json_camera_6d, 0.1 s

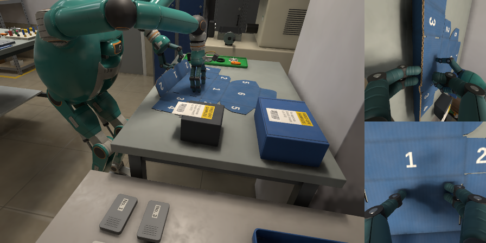R 76 -156 949, 9 88 47, -37 47 -80, 76, tips 0 -48 146, 12 46 147, -12 46 147. L -21 -256 1010, 65 74 16, 67 -45 -59, 22, tips 0 21 129, 12 -15 129, -12 -20 131. Base. Camera 1246, 3 -84 -54
{"right": {"position": [0.076, -0.156, 0.949], "rotation": [0.924, 0.099, -0.369, -0.371, 0.468, -0.802], "gripper": 0.076, "thumb": [0.000, -0.048, 0.146], "index": [0.012, 0.046, 0.147], "middle": [-0.012, 0.046, 0.147]}, "left": {"position": [-0.021, -0.256, 1.010], "rotation": [0.366, -0.491, 0.790, 0.669, -0.451, -0.591], "gripper": 0.022, "thumb": [0.000, 0.021, 0.129], "index": [0.012, -0.015, 0.129], "middle": [-0.012, -0.020, 0.131]}, "base": [0.000, 0.000, 0.000]}

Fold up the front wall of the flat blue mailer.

{"right": {"position": [0.073, -0.139, 0.957], "rotation": [0.927, 0.103, -0.360, -0.365, 0.463, -0.807], "gripper": 0.074, "thumb": [0.000, -0.046, 0.146], "index": [0.012, 0.046, 0.147], "middle": [-0.012, 0.043, 0.148]}, "left": {"position": [-0.017, -0.255, 1.009], "rotation": [0.367, -0.491, 0.790, 0.668, -0.452, -0.591], "gripper": 0.022, "thumb": [0.000, 0.021, 0.129], "index": [0.012, -0.016, 0.129], "middle": [-0.012, -0.020, 0.131]}, "base": [0.000, 0.000, 0.000]}
